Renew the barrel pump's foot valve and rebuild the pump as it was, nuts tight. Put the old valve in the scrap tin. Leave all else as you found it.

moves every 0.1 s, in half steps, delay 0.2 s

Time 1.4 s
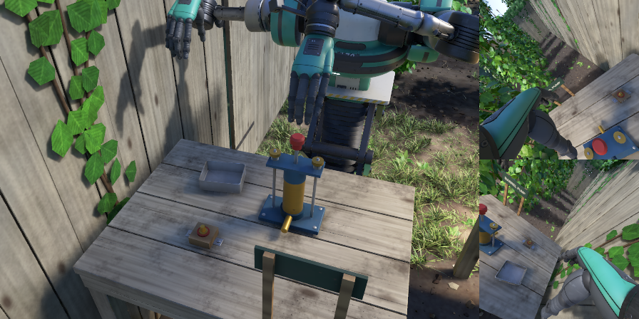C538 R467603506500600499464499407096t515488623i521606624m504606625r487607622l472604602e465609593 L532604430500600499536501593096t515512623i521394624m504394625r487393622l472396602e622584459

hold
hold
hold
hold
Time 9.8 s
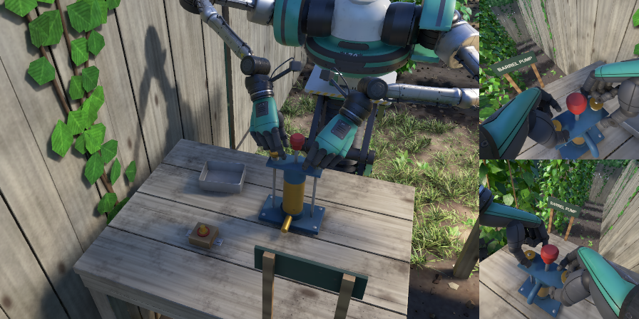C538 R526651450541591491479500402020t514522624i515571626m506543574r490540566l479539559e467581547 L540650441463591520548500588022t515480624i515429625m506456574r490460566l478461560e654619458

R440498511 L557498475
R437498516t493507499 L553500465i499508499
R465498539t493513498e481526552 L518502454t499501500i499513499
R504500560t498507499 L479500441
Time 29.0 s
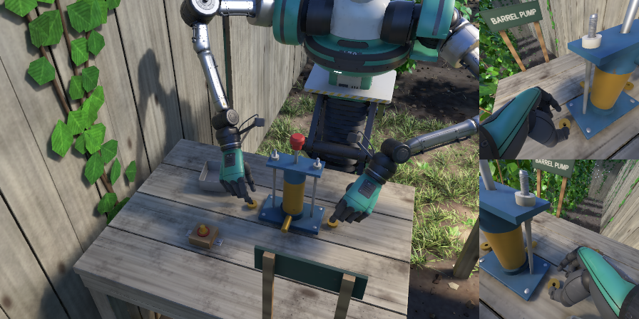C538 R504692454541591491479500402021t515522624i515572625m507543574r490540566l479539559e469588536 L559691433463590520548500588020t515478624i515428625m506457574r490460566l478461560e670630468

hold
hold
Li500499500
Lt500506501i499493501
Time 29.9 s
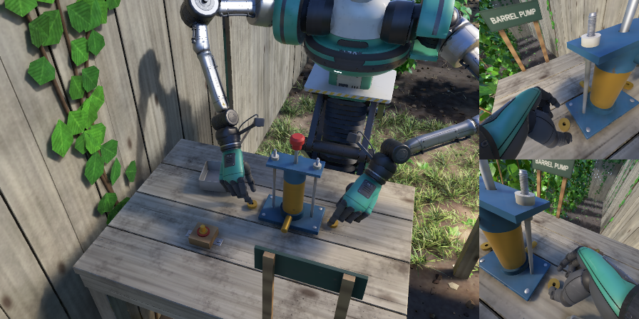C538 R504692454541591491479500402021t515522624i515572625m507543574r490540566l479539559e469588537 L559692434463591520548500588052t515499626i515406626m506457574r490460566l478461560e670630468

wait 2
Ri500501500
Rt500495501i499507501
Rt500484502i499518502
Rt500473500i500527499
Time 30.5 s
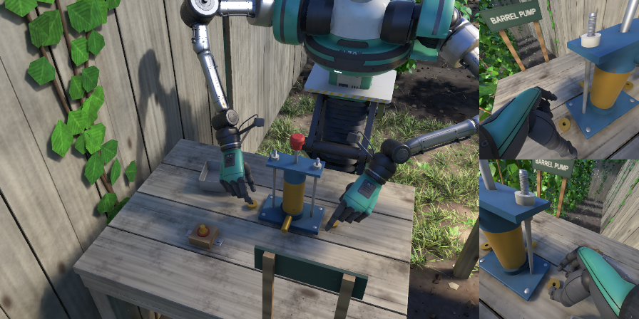C538 R504692454541591491479500402021t515522624i515572625m507543574r490540566l479539560e469588537 L559692434463591520548500588071t515512623i515394624m506457574r490460566l478461560e670630468

Rt500473498i501525497
Rt500481497
hold
hold
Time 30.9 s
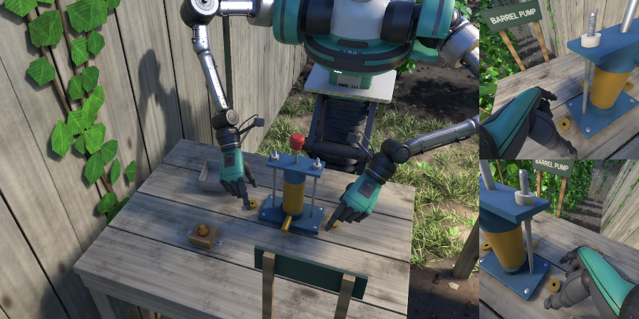C538 R504692454541591491479500402059t515497625i515599626m507543574r490540566l479539559e469588537 L559692434463591520548500588071t515512623i515394624m506457574r490460566l478461560e670630468

Ri500501500
R500494500t500504501i500497501
R500476500t500509501i500491501
R498452503t500514501i500488501
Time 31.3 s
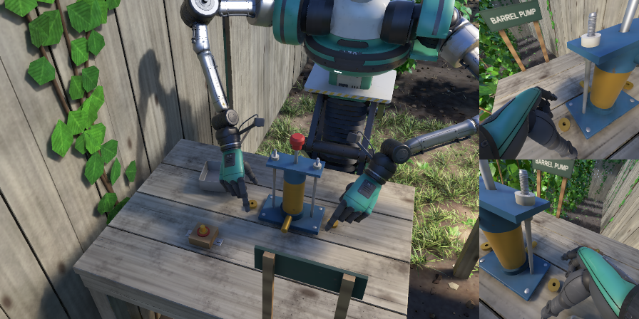C538 R504692454541591491479500402071t515488623i515605624m507543574r490540566l479539560e469588537 L559692434463590520548500588071t515512623i515394624m506457574r490460566l478461560e670630468

R491428506t500513499i500488498
R484412514502500501500t500511493i500488490
R475406524501500503500t500512486i500487483
R465406532502498504500t501510484i501489485
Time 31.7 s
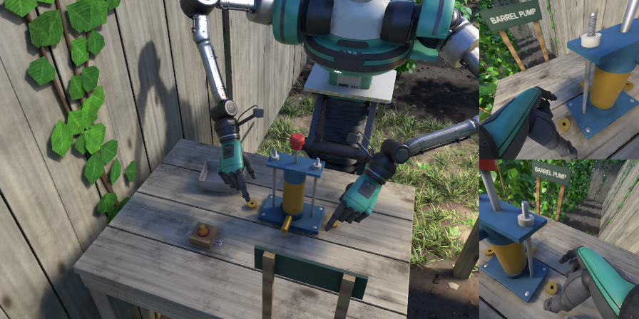C538 R503683455541591491479499402051t515502624i515591625m507544574r490540566l479539560e470580540 L559692434463590520548500588071t515512623i515394624m506457574r490460566l478461560e670630468

R459410538502498504500t501509489i501490492
R456412538502500504500t501512495i501490498e529432562
R455414540502500504500t501510498i501495500e535438561
R455412540502498504500t501504499i501495500
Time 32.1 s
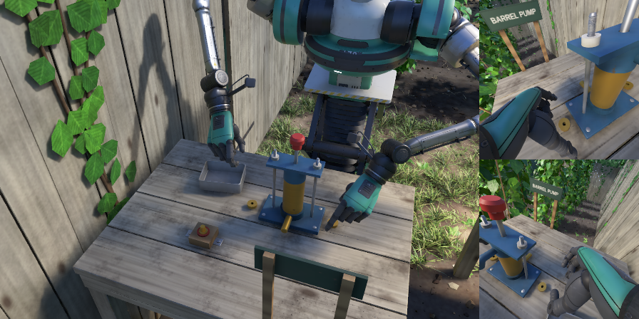C538 R496663461539592491479499402029t516516608i516575608m507544574r490540566l479539560e474564552 L559692434463590520548500588071t515512623i515394624m506457574r490460566l478461560e670630468

R456414538502498504500
R457418537502500504500t500499500
R463432531502500504500t500501500e526474545
R471448522t500503500
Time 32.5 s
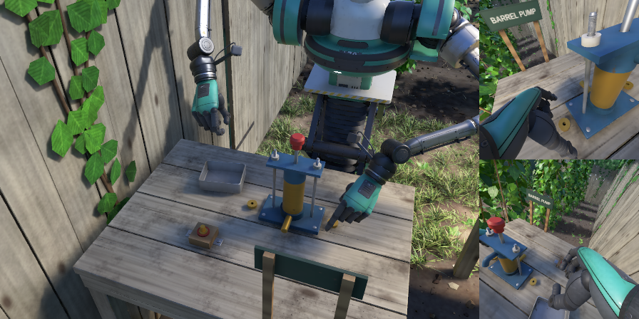C538 R486645469536593492479499402017t517524606i517568608m507544574r490540566l479539560e481553566 L559692434463590520548500588071t515512623i515394624m506457574r490460566l478461560e670630468

R481466514t500500499i500498500
R489482510t500499500i499500500
R495492504t500501500i500499500
Rt500504500i500497499m500500499r500500498l500500499
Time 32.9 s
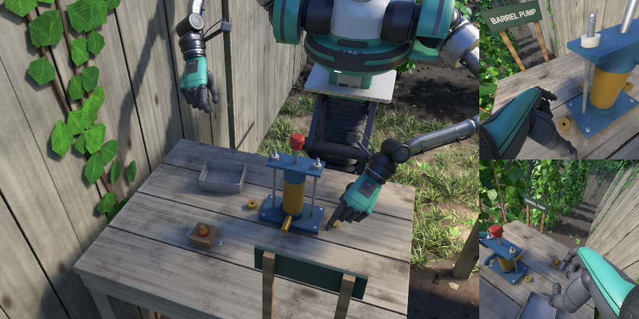C538 R480633475534594492479500402015t517525606i518567608m507544574r490540566l479539560e485549574 L559691434463590520548500588071t515512623i515394624m506457574r490460566l478461560e670630468

R500498500t501506499i501495498m500500497r500500497l500500497
Rt500501500i500501500m500500501r500501500l500500501
Rr500500501l500500501
Ri499504501m500500502r500500502
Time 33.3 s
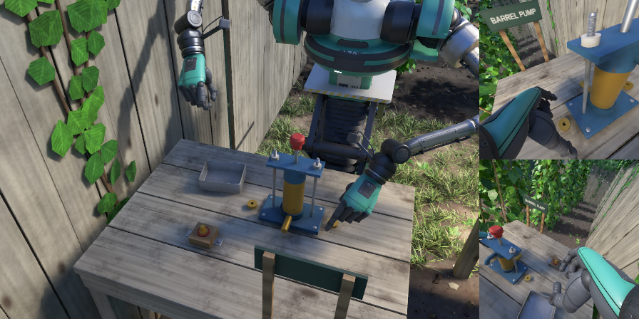C538 R479632475534594493479500402011t517528606i518564607m507543573r490540565l479539558e486548574 L559692434463590520548500588071t515512623i515394624m506457574r490460566l478461560e670630468

hold
R500496496495502497500
R500488488488508492500
R499480483482512488500e487516520
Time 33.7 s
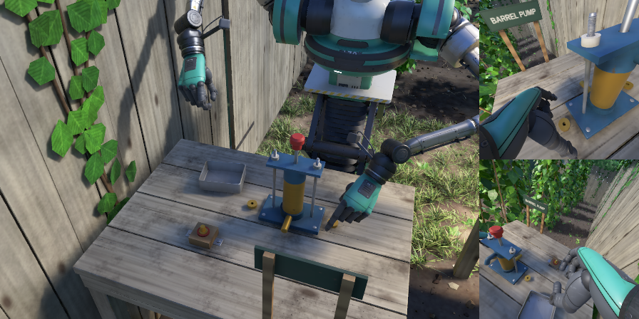C538 R479632475534594493479500402013t517527606i517567608m507543574r490540566l478539559e486548574 L559691434463590520548500588071t515512623i515394624m506457574r490460566l478461560e670630468

R497472479476516482500e483524527
R495466475472522477500e474536536
R491460473468526472500e467546540
R488456471467530467500e464556541
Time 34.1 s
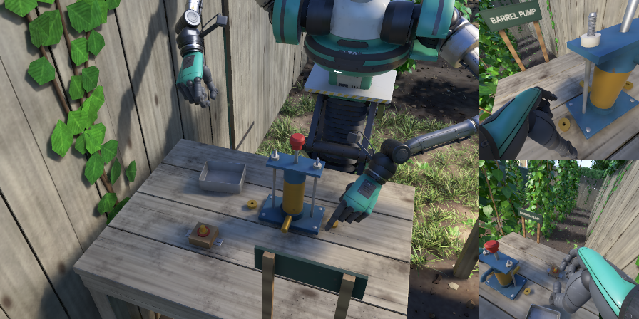C538 R479627470543587475468488406013t517527606i517567608m507543574r490540566l478539559e481554580 L559692434463590520548500588071t515512623i515394624m506457574r490460566l478461560e670630468

R485458471468534460500e462568540
R486464474469536456500e462582537
R490470475474534452500
R499480476483532446500
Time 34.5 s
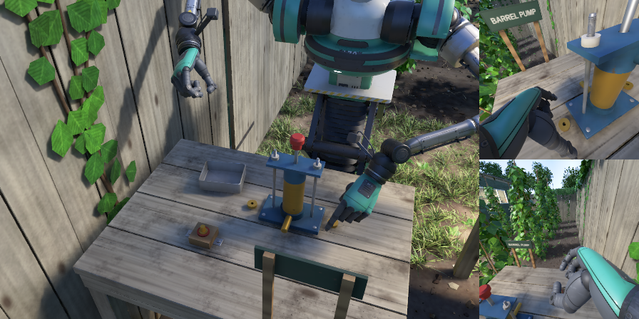C538 R477618464552568449447479418013t517527606i517567608m507543574r490540566l478539559e475564587 L559692434463591520548500588071t515512623i515394624m506457574r490460566l478461560e670630468

R512492474489528443500e463608509
R522506474499524450500e467614493
R527522472512516467500e472612477
R525534473524508496500e478602464
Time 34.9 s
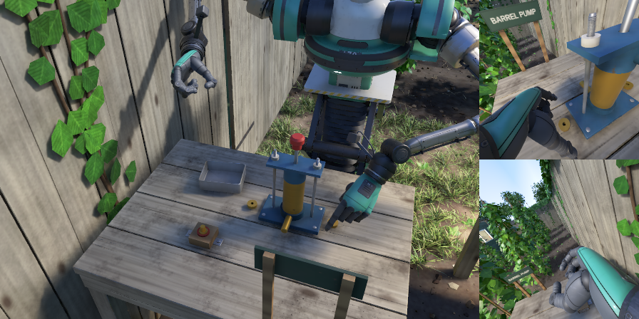C538 R477612458557537427423494437013t517527606i517567608m507543574r490540566l478539559e468584591 L559691434463591520548500588071t515512623i515394624m506457574r490460566l478461560e670630468

R524540477528496523500
R524542485529484536500
R525536490529474540500
R532532495526468541500
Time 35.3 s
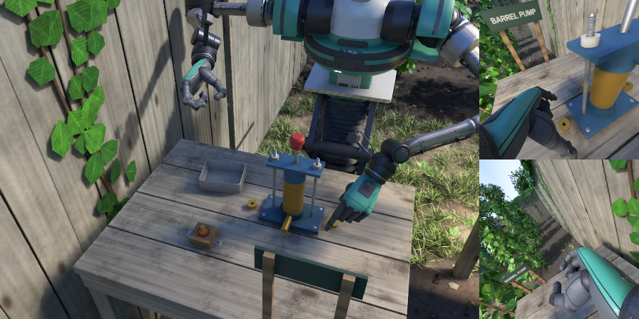C538 R482619452555544429419508442013t517527606i517567608m507543574r490540566l478539559e463606584 L559692434463591520548500588071t515512623i515394624m506457574r490460566l478461560e670630468

R540528497524464540500
R545524501522460536500
R546520503522458533500e504532450
R543514507518458531500e507528449
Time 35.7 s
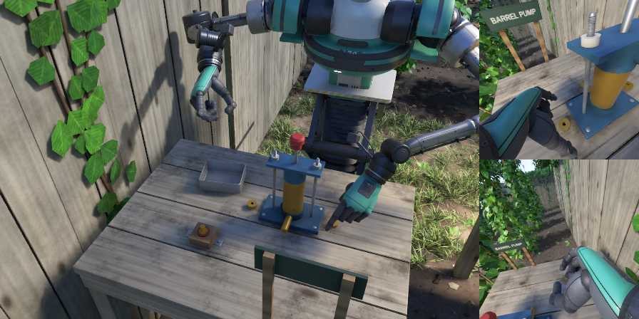C538 R488627451551571452432499426013t517527606i517567608m507543574r490540566l478539559e462617573 L559691434463591520548500588071t515512623i515394624m506457574r490460566l478461560e670630468

R541508507514460526500e507524457
R535504508512464522500e506514461
R530504510510468518500e506512468
R523502508507474514500
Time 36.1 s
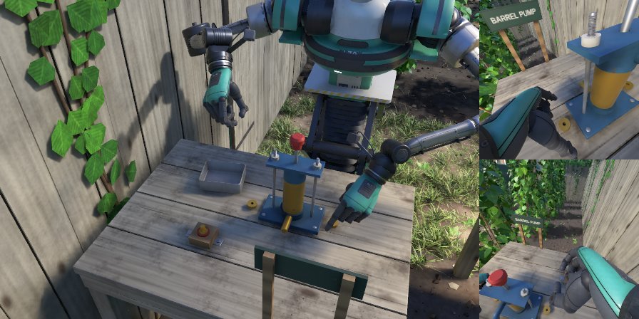C538 R498631454544587478458498409013t517527606i517567608m507543574r490540566l478539559e464623563 L559692434463591520548500588071t515512623i515394624m506457574r490460566l478461560e670630468

R517500506505482510500
R511500505502490504500
R503500502502496501500
R500498500500498500500
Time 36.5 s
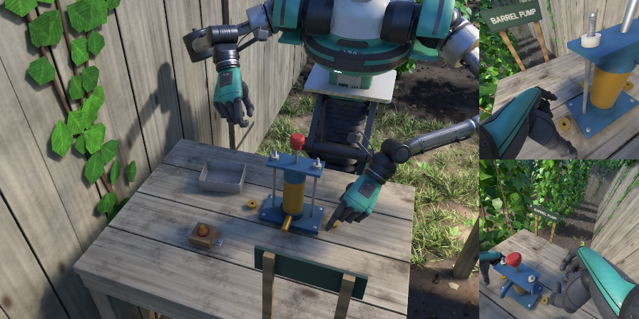C538 R503632456537593491477500403013t517527606i517567608m507543574r490540566l478539559e465624557 L559691434463591520548500588071t515512623i515394624m506457574r490460566l478461560e670630468

hold
R500500500
L500498500t500493502i500502501
L500484500t500488501i500507501
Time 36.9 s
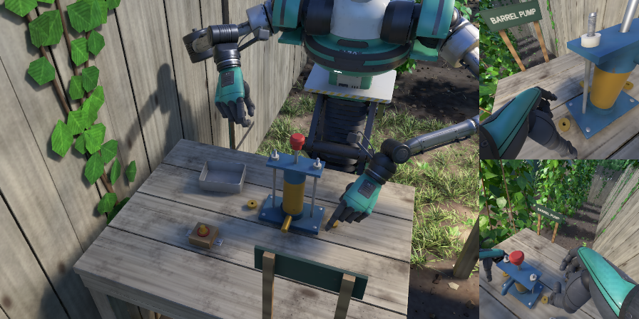C538 R503632456537593492479500402013t517527606i517567608m507543574r490540566l478539559e465624556 L559692434463591520548500588071t515512623i515394624m506457574r490460566l478461560e670630468

L500464500t500485500i500511501
L497440501t500489497i500512500
L496420502498500499500t500491492i500513491
R509508497 L493408503498500496500t500489485i500514485
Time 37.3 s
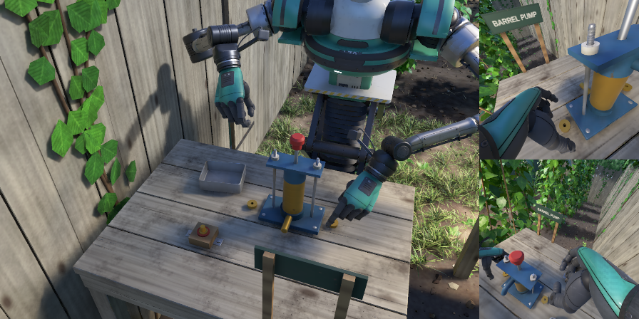C538 R503632456537593492479500402013t517527606i517567608m507543574r490540566l478539559e465624556 L559688434463590520548500588056t515500625i515402625m506457574r490460566l478461560e670628468

R522520492 L490404505t501490485i501512484
R536530488 L487404506499502497500t501489490i501510491
R543538485 L484404506499502494500t501490496i501510497
R547546483 L473412509499500494500t500493499i500506500
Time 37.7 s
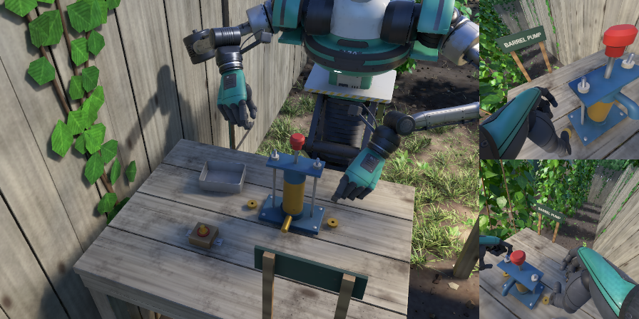C538 R506635455537593492479500402013t517527606i517567608m507543574r490540566l478539559e466626555 L558667435464591519548501588030t516485609i516422609m506457574r490460566l478461560e670620465

R547550483 L460424514498500496500t500497500i501505500
R539544487 L452458519i500504500
R530536491 L453488517
R520528494 L465502513t500497500
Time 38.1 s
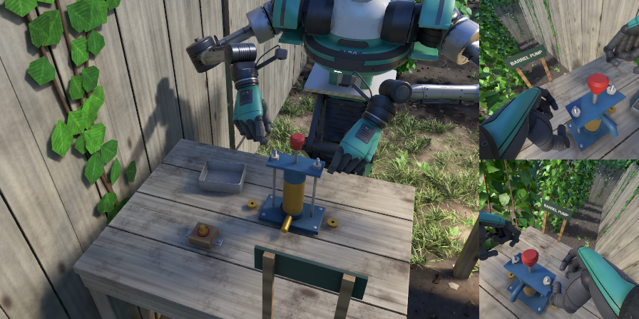C538 R516645451537593492479500402013t517527606i517567608m507543574r490540566l478539559e469632550 L551649437467593518548500588018t516477607i517431608m506457574r490460566l478461560e662615460

R512516496 L479504510t500500499i500501499
R507506497499502502500 L490502505t501497499i501503499m500500499r500500499l501500499
R503502499 Lt501499500i500500499m500500501r500500501l501500500
R502500501500500500500 L500500500t500498499i500502499m500500499r500500499l500500499
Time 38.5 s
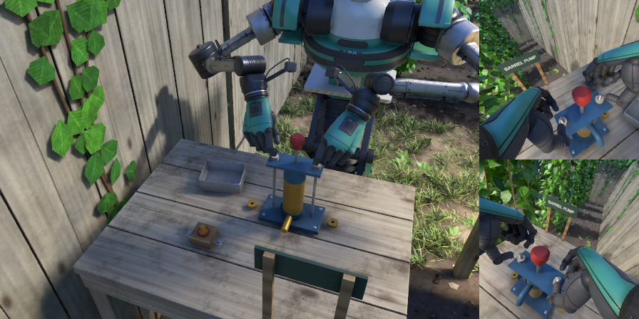C538 R520650450537593492479500402013t517527606i517567608m507543574r490540566l478539559e470634549 L544649440467593518548500588015t516475606i517433608m506457574r490460566l478461560e657616459

Lt500499500i499498500m500500501r500500501l500500501
Li500499501
hold
hold
hold
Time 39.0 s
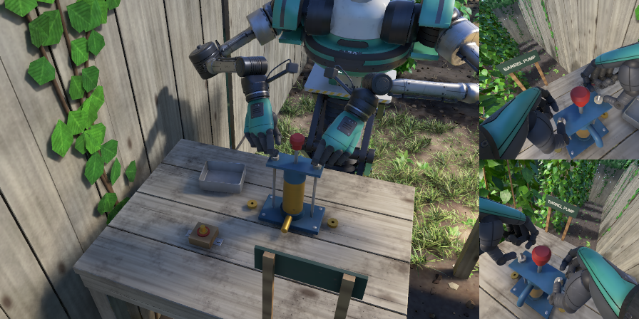C538 R520651450537593492479500402013t517527606i517567608m507543574r490540566l478539559e470634549 L544650440467593518548500588013t517473606i517433608m506457575r490460566l479461560e657616459

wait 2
L501500503
hold
L500500500
hold
L500500500
R497510501 L500510500
R494522501 L502524501
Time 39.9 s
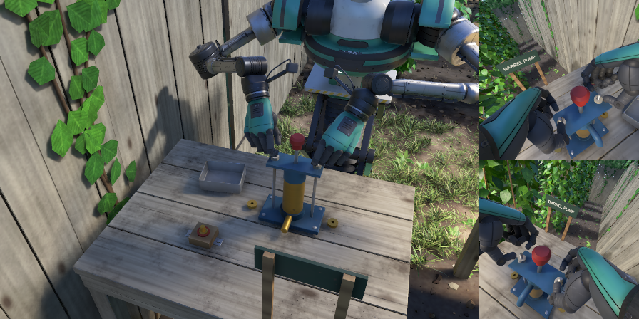C538 R520651450537593492479500402013t517527606i517567608m507543574r490540566l478539559e470634549 L544650440467593518548500588013t517473606i517433608m506457575r490460566l479461560e657616459

R494530501500502500500 L502532501
R494530501 L500532500
R497524501 L499524502
R497516501 L499514502
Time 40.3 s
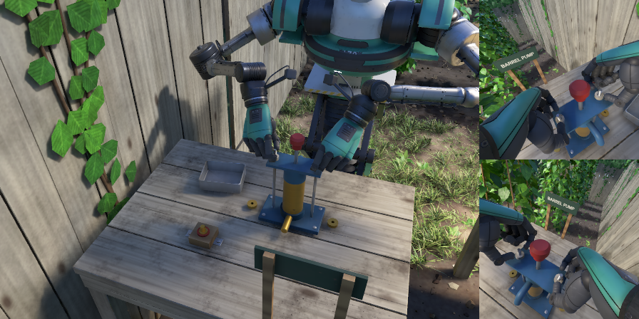C538 R519656450537593492478500402013t517527606i517567608m507543574r490540566l478539559e470635551 L544656440467593518548500588013t517473606i517433608m506457575r490460566l479461560e658619460

L500508500
hold
R500502500
Rt500502500i500498500 Lt500498500i500502500
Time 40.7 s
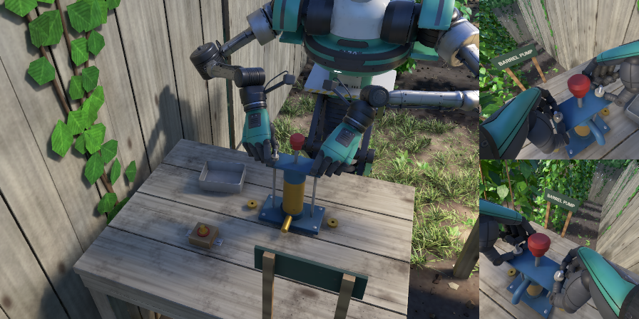C538 R518658450536593492478500402013t517527606i517567608m507543574r490540566l478539559e470636552 L544658440467593518548500588013t517473606i518434608m506457575r490460566l479461560e658620460

Rt500505500i500495500 Lt500495500i500505500
hold
Ri500495500 Li500505500
Rt500499500i500498500 Lt500500501i500500501
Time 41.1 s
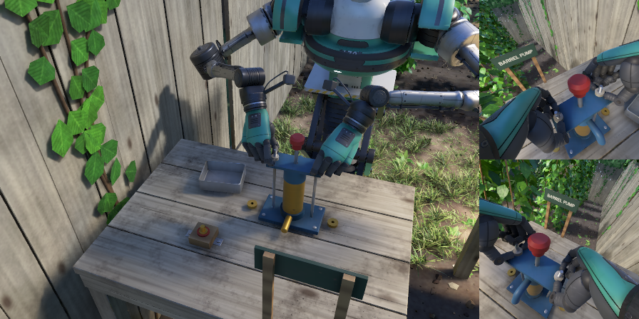C538 R518658450536593492478500402009t517530606i518564608m507543574r490540566l478539559e470636552 L544658440467593518548500588009t517470606i518436607m506457575r490460566l479461560e658620460

Ri500498499m500500499r500500499 Lt500500499i500502499m500500499r500500499l500500499
Rt500502499i500497498m500500497r500500497l501501498 Lt500498498i501504498m500500497r500500497l500500497
Rt500505498i501495498 Lt500496497i501505497l501500497
Rm500500497r500500497l501500497 Lt500496498i501504498m500500497r500500497
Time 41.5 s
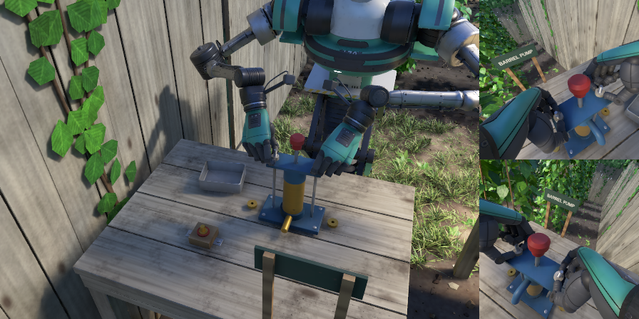C538 R518658450536593492478500402008t518530606i518562607m507543574r490540566l478539559e470636552 L544658440467593518548500588007t518470606i518438607m506457574r490460566l479461560e658620460

Ri501495499m500500497r500500497l500500498 Lt500495498i501506498m500500497r500500497l501499497
Rt500505498i501494498m500500497r500500497l500500498 Lm500500497
Rm500500497r500500497l500500498 Lm500500497r500500497l500500498
Rm500500497r500500497l501501498 Lm500500497r500500497l500500498
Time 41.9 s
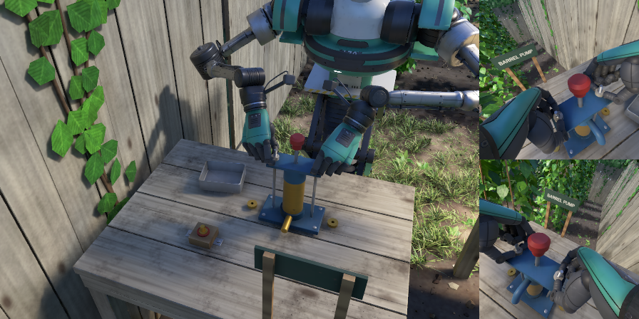C538 R518658450536593492478500402006t518531606i518562607m507543570r490540562l479540556e470636552 L544658440467593518548500588006t518468606i518438607m506457570r490460562l479460556e658620460

R500500500m500500497l500501498 L500500500
R500486500m500500497r500501498l500501498 L500488500m500500497r500499497l500499498
R500470500t500504498i501495498m500500497r500501498l500500498 L500470500
R500454500t500502499i500496499m500501498l500501498 L502454501t500498499i501505498m500500497l500499498e499474494
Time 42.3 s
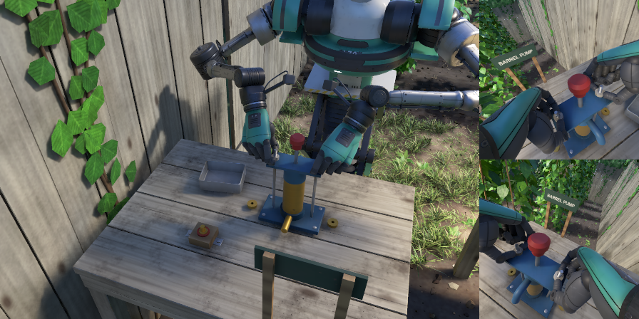C538 R518658450536593492478500402006t518532606i518562608m507544566r490540559l479541553e470636552 L544658440467593518548500588006t518468606i518438607m506457567r490460559l479460553e658620460

R493448503t500501499i500497499m500501500r499502500l500501500 L507448497t499500500i500503499m500499499r499498499l500499499
R465460513m500501502l500500501 L535460487m500499501r500499501l500500501
R433482523m500500502r500501502 L566482476
R426524519m500500502l501499501 L571520475t500499499m500500502r500500502
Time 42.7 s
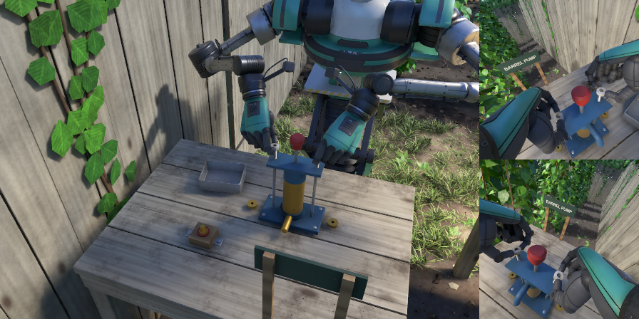C538 R517649450536593492478500402006t518532606i518562608m507544564r490542557l478542552e470633550 L546648439467593518548500588006t518468606i518438608m506456564r490458557l478459552e658615459

R438560507 L559558479
R452584497i501496498 L543586485
R463594491t500502499r500500499 L529596488
R467598488t500503499i501495498m500500498l500501499 L525598490m500500501l501500501
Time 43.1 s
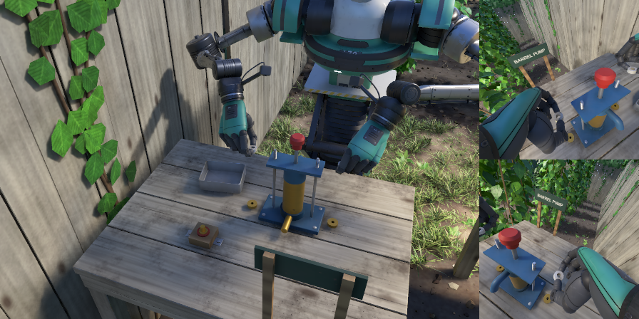C538 R503656453536593492478500402006t518532606i518562608m507544566r490542559l479540553e467631560 L559655434467593518548500588006t518469606i518438608m506456566r490458559l478459553e670616464

R470598488t500504498r499501498 L524596492
R472596489i501494497m500500497l500501498 L526598493
R473596490t500505498r500501498e512524496 L524598492i501504498
R478598493e514524493 L519598493t500498499m500500499
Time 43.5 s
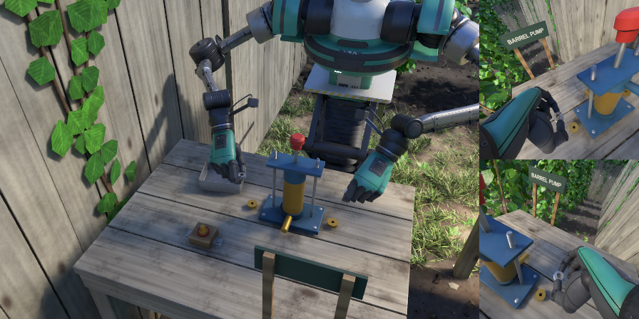C538 R496677451537593492478500402006t518532606i518562608m507545565r490543558l479541552e469636562 L565677432467593518548500588006t518469606i518438608m506456567r490458559l479459554e674622468

R483594494 L515594495t500497499i501505498m500500498r500500499l500500499
R491580496 L508580498r500500498l500499498
R496564500 L504562500t500496498i501506497m500499498
R499542502t500504498i501495498 L502542501m500499498r500499498l500499498
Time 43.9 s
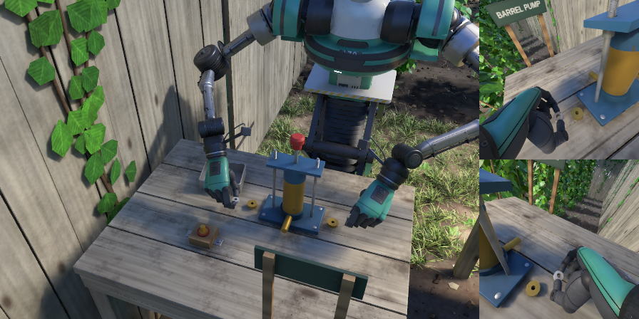C538 R491698449537593492478500402006t518532606i518562608m507544563r490543556l478542551e472641561 L569698430467593518548500588006t518469606i518439608m506456565r490458559l478459553e674629470

R500526500t500502499i501497499 L499524502t499499499i500503498l500500499
Rt500501499m500500501r500499501l500500501 L500510500m500501501r500500501l500501501
R500502500i500497499m500500502r500499502l500499502 L500502500m500501502
Rm500500503 Lr500501502l501501502
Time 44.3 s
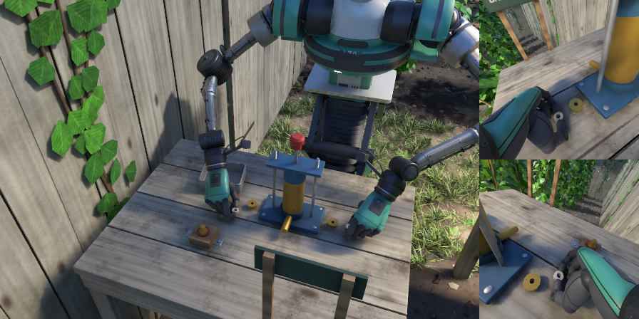C538 R491706449536593492478500402006t518532606i518562608m507544563r490543556l478542551e475645560 L569706431467593518548500588007t518468606i518439608m506455563r490457557l478458551e672633471

Lm500500502
Rr500500501 Li501503499m500500501
Ri500499500m500500499r499500500 Li500501500
Rt500499500i500501500r500500499 Lt500501500i500499500m500500499r500500499l499500499
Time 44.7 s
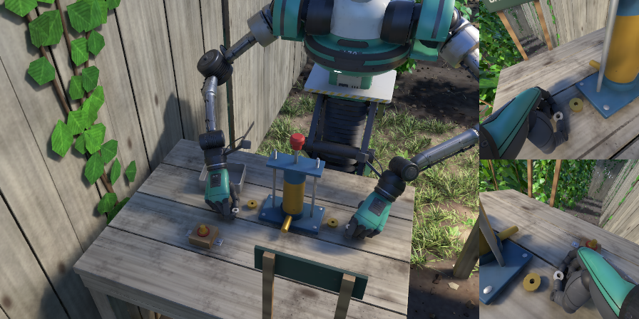C538 R491706449536593492478500402006t518532606i518562608m507544566r490542558l478541553e475645560 L569706431467593518548500588006t518468606i518438607m506456566r490458559l479460553e672633471

Rr500500499 Lt500502500
R500502500t500498500i500502500 Lt500503500i500498500
Rt500497500i500503500 Lt500503500i500497500
Rt500495501i500504500 Lt500503500i499496500
